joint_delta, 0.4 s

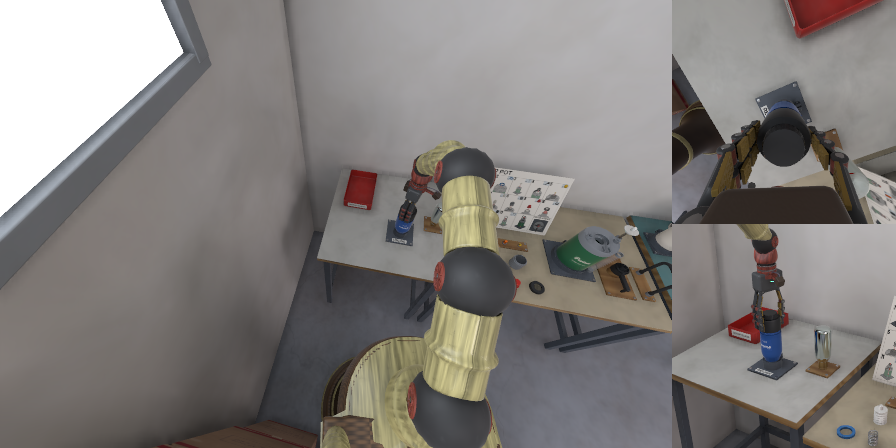R joints 10 50 26 60 -1 44 -67, 737 -133 960, -1 -1 -100, 84 -54 0, 73. Torso joints 424. Camera 52 188 1903, 55 0 -83, 0 -100 0

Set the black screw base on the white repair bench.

R501499498499507502006488
